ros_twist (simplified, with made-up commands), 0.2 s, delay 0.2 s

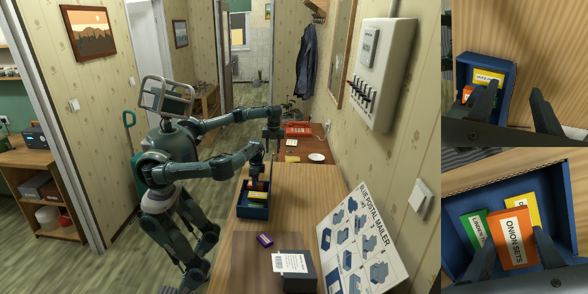R 449 23 107, -1 -1 -100, 6 100 -1, 49. L 527 155 234, 0 -10 -100, 100 -1 0, 44. Base. Camera 565 -1049 856, -23 87 -44, 97 22 -7

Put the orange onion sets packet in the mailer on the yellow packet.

right_twist: {linear: {x: 0.009, y: 0.008, z: -0.144}, angular: {x: 0.01, y: 0.00, z: 0.06}}
right_gripper: {position: 0.047}
left_twist: {linear: {x: 0.000, y: 0.000, z: 0.000}, angular: {x: 0.00, y: 0.00, z: 0.00}}
left_gripper: {position: 0.044}
cmd_vel: {linear: {x: 0.000, y: 0.000}, angular: {z: 0.00}}
